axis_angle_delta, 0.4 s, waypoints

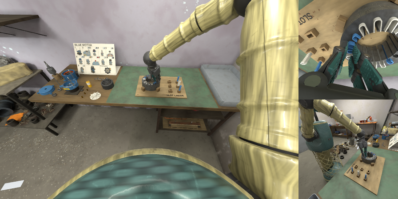R 817 -119 116, 28 -29 -91, 73 68 1, 13. Base. Camera 129 -6 619, 67 -5 -74, -7 -100 0

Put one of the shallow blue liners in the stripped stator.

position: -0.1 0.0 -0.2; rotation: -0.77 0.63 0.10 0.4; gripper: 0.9
base: 0.0 0.0 0.0
